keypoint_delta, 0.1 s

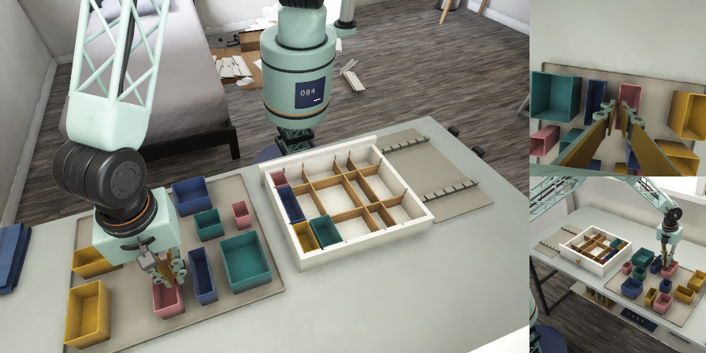R -238 627 277, 0 100 0, -95 0 -32, 13. Camera 713, -4 75 66, 100 5 0

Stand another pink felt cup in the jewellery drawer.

R500512500500500500500500500
